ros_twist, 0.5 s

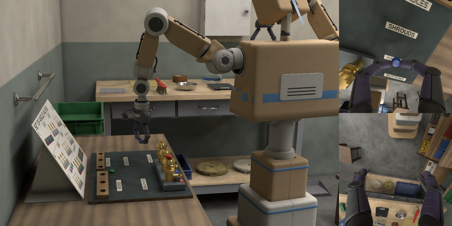R 393 -114 452, 0 0 -100, 0 100 0, 126, tips 0 -74 146, 0 74 147. L 136 574 89, 1 1 -100, 98 22 1, 13, tips 0 16 130, 0 -13 130. Base. Camera -1484 967 609, 93 -29 -23, -30 -95 1

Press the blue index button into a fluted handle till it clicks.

right_twist: {linear: {x: 0.000, y: 0.001, z: 0.000}, angular: {x: 0.00, y: 0.00, z: 0.00}}
right_gripper: {position: 0.126}
right_thumb: {thumb_x: 0.000, thumb_y: 0.000, thumb_z: 0.000}
right_index: {index_x: 0.000, index_y: 0.000, index_z: 0.000}
left_twist: {linear: {x: -0.213, y: -0.041, z: 0.075}, angular: {x: 0.00, y: 0.00, z: 0.00}}
left_gripper: {position: 0.000}
left_thumb: {thumb_x: 0.000, thumb_y: 0.000, thumb_z: 0.000}
left_index: {index_x: 0.000, index_y: 0.000, index_z: 0.000}
cmd_vel: {linear: {x: 0.000, y: 0.000}, angular: {z: 0.000}}
